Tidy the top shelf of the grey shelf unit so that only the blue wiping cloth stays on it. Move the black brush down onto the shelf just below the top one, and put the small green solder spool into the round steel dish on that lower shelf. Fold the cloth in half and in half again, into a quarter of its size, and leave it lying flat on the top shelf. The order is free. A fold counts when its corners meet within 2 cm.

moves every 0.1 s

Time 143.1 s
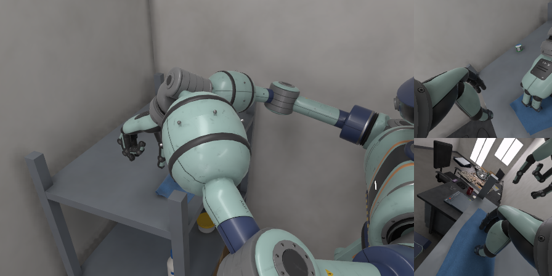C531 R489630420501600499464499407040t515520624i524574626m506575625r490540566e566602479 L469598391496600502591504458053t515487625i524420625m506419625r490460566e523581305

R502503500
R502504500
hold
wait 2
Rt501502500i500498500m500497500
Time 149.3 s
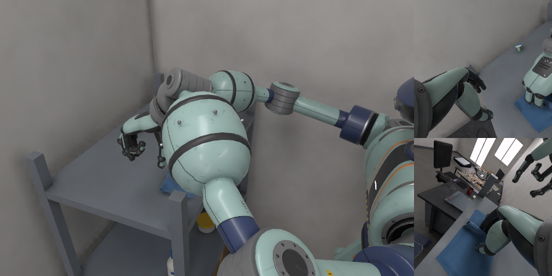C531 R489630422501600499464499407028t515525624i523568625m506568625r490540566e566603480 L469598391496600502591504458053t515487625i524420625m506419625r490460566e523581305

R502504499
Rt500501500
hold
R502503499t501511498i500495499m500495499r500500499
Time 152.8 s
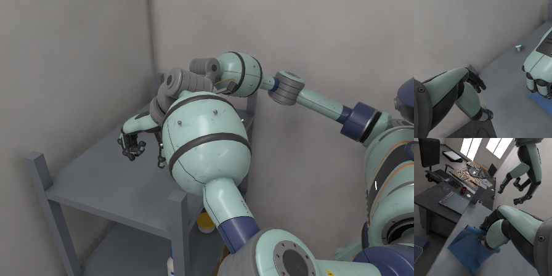C531 R493615423502600501450502413000t516543622i523556625m505554623r490543556e569594481 L469598391496600502591504458053t515487625i524420625m506419625r490460566e523581305

R511492503501519499500
R513493504500519499500
R514494504500519499500
R514494505501519498500
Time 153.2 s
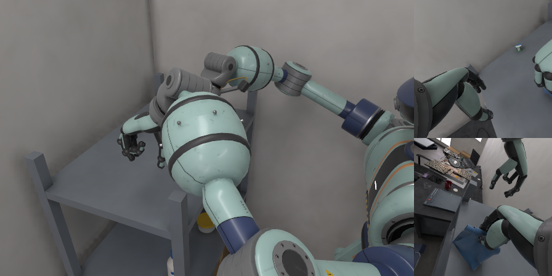C531 R497612424504600501428503431000t516543622i523556625m505554623r490543556e575588487 L469598391496600502591504458053t515487625i524420625m506419625r490460566e523581305

R514493504501519498500
R513493504501519499500
R513494503501519499500e506489500
R513494504501519498500e505488498
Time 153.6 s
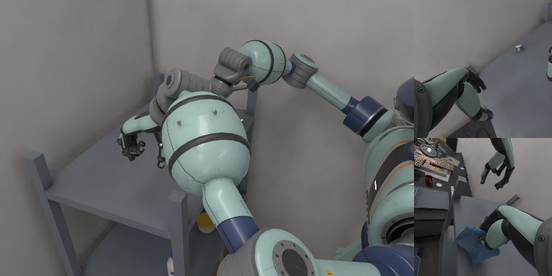C531 R502610426506600501412506453000t516543622i523556625m505554623r490543556e580582490 L468598391496600502591504458053t515487625i524420625m506419625r490460566e523581305

R513494504501519498500
R512494504502519499500
R512495503502519499500
R513496502501518499500
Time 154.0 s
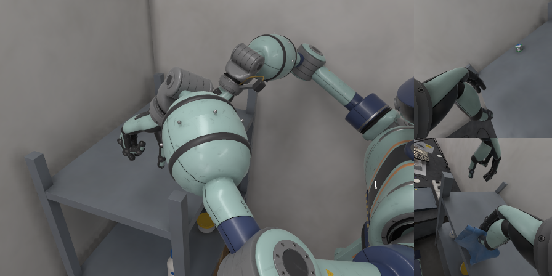C531 R507608428508600501402508480000t516543622i523556625m505554623r490543556e584576489 L469598391496600502591504458053t515487625i524420625m506419625r490460566e523581305

R514497502501518499500
R517498503501519499500
R525500502500519499500e506491498
R530502502500519499500
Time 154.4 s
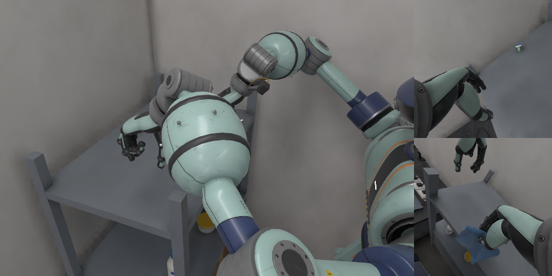C531 R514608428510600499401510507000t516543622i523556625m505554623r490543556e588571489 L468598391496600502591504458053t515487625i524420625m506419625r490460566e523581305

R532504501500519500500
R529507500500518500500
R524511500500515500500
R517515500500511499500
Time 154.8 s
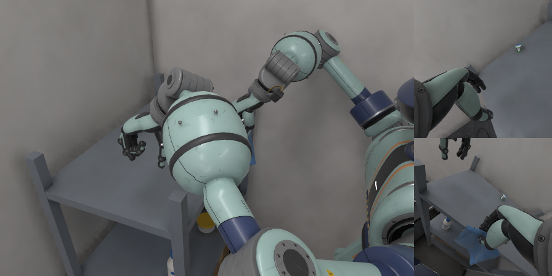C531 R526611429508600496406509532000t516543622i523556625m505554623r490543556e593567490 L469598391496600502591505458053t515487625i524420625m506419625r490460566e523581305

R510517500
R504515500
R502508499
hold
